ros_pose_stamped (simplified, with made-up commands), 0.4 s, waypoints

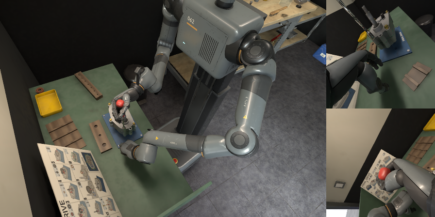R 516 8 1141, 56 83 0, 78 -53 -34, 0, tips 19 50 119, 24 57 126, 6 45 122, -14 64 121. L 514 70 879, 0 0 -100, -22 97 0, 58, tips 16 -9 124, 27 -84 125, 6 -84 125, -13 -40 67. Base. Camera 698 392 1807, -42 -39 -82, -77 63 10
right_pose: {position: {x: 0.5163, y: 0.0082, z: 1.1411}, orientation: {x: -0.674, y: -0.216, z: -0.558, w: 0.434}}
right_gripper: {position: 0.0000}
right_thumb: {thumb_x: 0.0185, thumb_y: 0.0502, thumb_z: 0.1193}
right_index: {index_x: 0.0244, index_y: 0.0571, index_z: 0.1262}
right_middle: {middle_x: 0.0056, middle_y: 0.0452, middle_z: 0.1217}
right_ring: {ring_x: -0.0141, ring_y: 0.0641, ring_z: 0.1207}
left_pose: {position: {x: 0.5142, y: 0.0702, z: 0.8792}, orientation: {x: 0.113, y: -0.994, z: 0.000, w: 0.000}}
left_gripper: {position: 0.0577}
left_thumb: {thumb_x: 0.0165, thumb_y: -0.0094, thumb_z: 0.1235}
left_index: {index_x: 0.0269, index_y: -0.0835, index_z: 0.1249}
left_middle: {middle_x: 0.0056, middle_y: -0.0836, middle_z: 0.1247}
left_ring: {ring_x: -0.0131, ring_y: -0.0403, ring_z: 0.0669}
base: {forward: 0.0000, left: 0.0000, turn_left: 0.000}

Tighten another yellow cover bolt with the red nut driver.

right_pose: {position: {x: 0.5227, y: 0.0023, z: 1.1415}, orientation: {x: -0.697, y: -0.128, z: -0.597, w: 0.377}}
right_thumb: {thumb_x: 0.0183, thumb_y: 0.0546, thumb_z: 0.1174}
right_index: {index_x: 0.0229, index_y: 0.0424, index_z: 0.1210}
right_middle: {middle_x: 0.0056, middle_y: 0.0460, middle_z: 0.1221}
right_ring: {ring_x: -0.0141, ring_y: 0.0625, ring_z: 0.1207}
left_pose: {position: {x: 0.5134, y: 0.0705, z: 0.8798}, orientation: {x: 0.113, y: -0.994, z: 0.000, w: 0.000}}
left_gripper: {position: 0.0582}
left_thumb: {thumb_x: 0.0165, thumb_y: -0.0091, thumb_z: 0.1235}
left_index: {index_x: 0.0274, index_y: -0.0837, index_z: 0.1249}
left_middle: {middle_x: 0.0056, middle_y: -0.0838, middle_z: 0.1247}
left_ring: {ring_x: -0.0132, ring_y: -0.0403, ring_z: 0.0670}
